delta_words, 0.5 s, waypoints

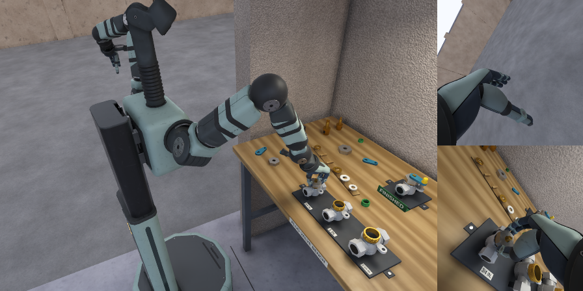R 305 733 764, 0 100 -1, 92 0 39, 30, tips 13 19 104, 20 61 105, 5 61 105, -8 36 47. L -547 490 1410, -1 100 2, 23 3 -97, 81, tips 13 10 103, 18 -89 104, 3 -89 105, -11 -90 102. Base. Camera 810, -4 58 81, 100 7 0

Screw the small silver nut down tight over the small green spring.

R left 1 up 2 near 1 cw 56 tipright 1 close 15t506535485i498478494m499481492r500500500 L left 1 down 1 away 1 tipaway 0 B500500500
